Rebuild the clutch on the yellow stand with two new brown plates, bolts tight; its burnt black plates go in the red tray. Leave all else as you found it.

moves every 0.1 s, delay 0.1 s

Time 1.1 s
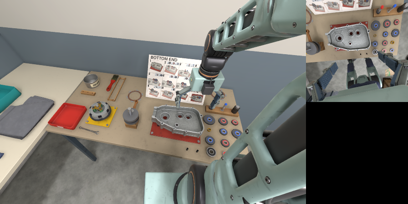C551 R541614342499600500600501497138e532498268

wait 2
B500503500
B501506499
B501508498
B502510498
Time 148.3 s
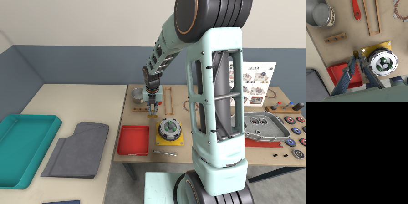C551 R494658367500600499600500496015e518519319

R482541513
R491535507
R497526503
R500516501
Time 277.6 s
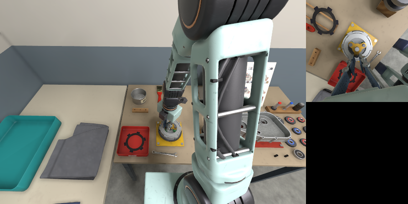C551 R514656341499600500579500439016e517508301

R503501499500446500500
R502500500500466500500
R501500499500488500500
hold
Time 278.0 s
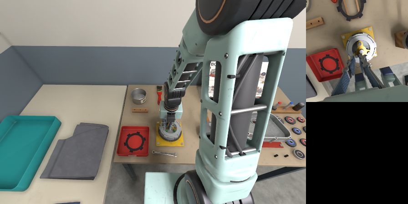C551 R515656340499600500600501497016e523507302

hold
R500500501500506500492
R499500501500514500500
R498500501499530500500
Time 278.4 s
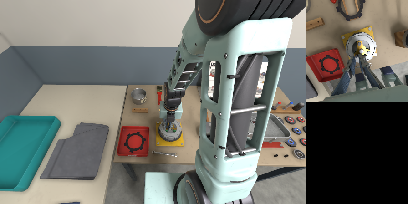C551 R515656340499600500600501492010e523507302

R497500501499545500497
R497500501500553500500
R497500502500555499497
R497500503500556499500
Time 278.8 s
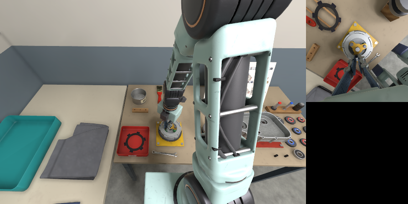C551 R514657341499600499564499423009e516508302

R498500503500555500500
R499500503501555500500
R499500503500554500500
R500500503500551500500
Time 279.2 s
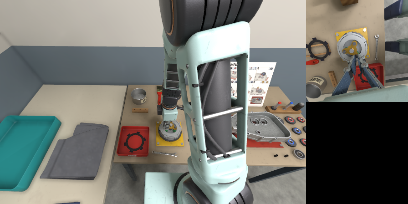C551 R514657342499600499496499400009e511509301

R500500503500543500500
R500500502500525500500
R500500501500508500500
hold
